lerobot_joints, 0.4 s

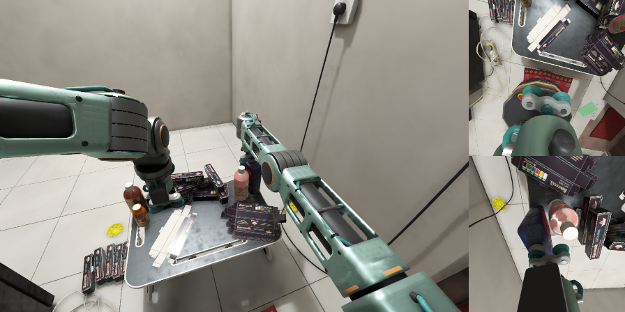R joints 97 1 4 16 27 -79 139, 755 -287 460, 1 -1 -100, -25 97 -1, 0. L joints 154 0 43 106 29 -51 17, 457 38 619, 0 0 -100, 0 -100 0, 40. Torso joints 168. Camera 133 -26 984, 76 -24 -60, -31 -95 0
{"right_j1.pos": 96.5, "right_j2.pos": 0.8, "right_j3.pos": 4.4, "right_j4.pos": 16.3, "right_j5.pos": 27.2, "right_j6.pos": -78.6, "right_j7.pos": 138.8, "right_grip.pos": 0, "left_j1.pos": 153.7, "left_j2.pos": 0.3, "left_j3.pos": 42.6, "left_j4.pos": 106.0, "left_j5.pos": 28.6, "left_j6.pos": -50.6, "left_j7.pos": 16.5, "left_grip.pos": 100, "t1.pos": 168.0}

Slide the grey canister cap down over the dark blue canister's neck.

{"right_j1.pos": 95.3, "right_j2.pos": 1.8, "right_j3.pos": 4.7, "right_j4.pos": 15.4, "right_j5.pos": 21.5, "right_j6.pos": -79.4, "right_j7.pos": 149.0, "right_grip.pos": 0, "left_j1.pos": 153.1, "left_j2.pos": 0.2, "left_j3.pos": 42.5, "left_j4.pos": 106.2, "left_j5.pos": 28.5, "left_j6.pos": -49.8, "left_j7.pos": 16.7, "left_grip.pos": 100, "t1.pos": 171.6}
